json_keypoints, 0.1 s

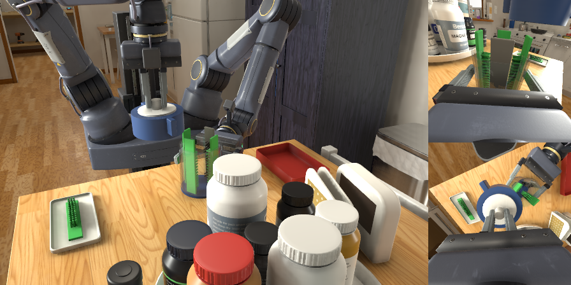R 479 -90 224, 0 0 -100, 25 97 0, 20. L 491 -3 65, 61 -78 -12, -79 -61 0, 110. Base. Camera 1164 -245 443, -84 35 -41, 39 92 -2
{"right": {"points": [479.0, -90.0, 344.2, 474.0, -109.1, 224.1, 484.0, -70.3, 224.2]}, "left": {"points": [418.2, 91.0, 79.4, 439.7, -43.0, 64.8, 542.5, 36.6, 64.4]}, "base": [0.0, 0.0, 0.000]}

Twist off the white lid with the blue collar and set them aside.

{"right": {"points": [474.9, -123.1, 330.1, 469.3, -131.8, 210.1, 480.0, -114.5, 210.1]}, "left": {"points": [418.3, 91.1, 79.4, 439.8, -42.8, 64.6, 542.5, 36.8, 64.2]}, "base": [-0.1, 0.0, 0.000]}
